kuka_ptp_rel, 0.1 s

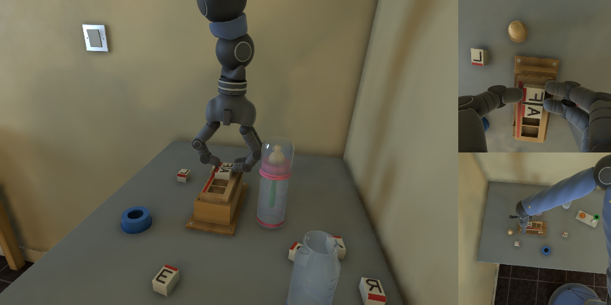R joints -34 134 3 113 -40 20 -145, 643 -539 75, 0 4 -100, 21 -98 -4, 31, tips 0 -29 157, 15 25 158, -15 25 158. Torso joints 660. Base. Camera 123 -755 365, 85 34 -41, 39 -92 3

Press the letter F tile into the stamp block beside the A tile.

PTP_REL {A1 1.84, A2 0.38, A3 -0.31, A4 0.23, A5 -0.77, A6 1.30, A7 -0.08}
GRIP(40.5)
SET_thumb({thumb_x 0.0, thumb_y -2.8, thumb_z 0.0})
SET_index({index_x 0.0, index_y 3.7, index_z 0.0})
SET_middle({middle_x 0.0, middle_y 5.6, middle_z 0.3})
